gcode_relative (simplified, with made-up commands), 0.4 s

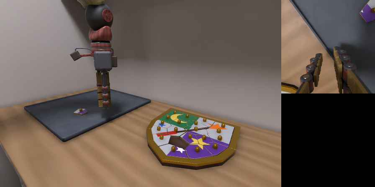R 527 -154 80, 0 -1 -100, 74 67 -1, 24. Base. Camera 127 -460 265, 88 37 -29, 39 -92 1

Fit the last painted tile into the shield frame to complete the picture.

G91 G1 X16.4 Y98.8 Z-9.2 A-0.1 B0.1 C15.4 S23.6
